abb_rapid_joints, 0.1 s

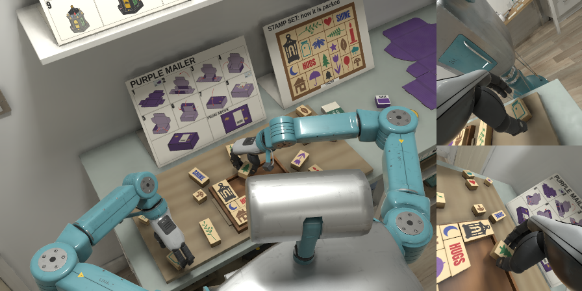R joints 102 39 -93 108 66 -57 40, 541 -86 97, 0 -1 -100, 80 60 0, 27, tips 15 23 125, 21 64 126, 4 65 126. L joints 101 48 -98 107 124 -89 -101, 377 200 72, 0 1 -100, 92 40 0, 66, tips 16 -6 125, 21 -87 125, 4 -87 126. Torso joints 231. Base. Camera -226 267 1182, 61 -22 -76, -39 -92 -5
T_ROB_R: MoveAbsJ [101.6,39.3,-93.5,108.5,66.5,-56.8,39.7], vmax, fine, tool0;
T_ROB_R: g_MoveTo 26.6;
T_ROB_R: Set_thumb [15.0,23.2,124.7];
T_ROB_R: Set_index [20.8,64.4,125.9];
T_ROB_R: Set_middle [3.7,65.3,125.6];
T_ROB_L: MoveAbsJ [101.3,48.2,-97.9,106.7,124.3,-89.1,-100.5], vmax, fine, tool0;
T_ROB_L: g_MoveTo 66.3;
T_ROB_L: Set_thumb [15.5,-6.0,124.7];
T_ROB_L: Set_index [20.9,-87.3,125.3];
T_ROB_L: Set_middle [4.0,-87.3,125.5];
Set_torso [230.8];
Set_base [0.0,0.0,0.0];

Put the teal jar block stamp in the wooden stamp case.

T_ROB_R: MoveAbsJ [100.6,44.7,-92.2,107.8,84.9,-51.0,6.8], vmax, fine, tool0;
T_ROB_R: g_MoveTo 11.8;
T_ROB_R: Set_thumb [16.0,35.4,122.6];
T_ROB_R: Set_index [20.4,56.0,123.6];
T_ROB_R: Set_middle [3.9,61.3,124.4];
T_ROB_L: MoveAbsJ [101.4,48.3,-97.8,106.9,124.3,-89.2,-100.3], vmax, fine, tool0;
T_ROB_L: g_MoveTo 65.8;
T_ROB_L: Set_thumb [15.6,-6.7,124.7];
T_ROB_L: Set_index [20.9,-87.1,125.2];
T_ROB_L: Set_middle [4.0,-87.1,125.5];
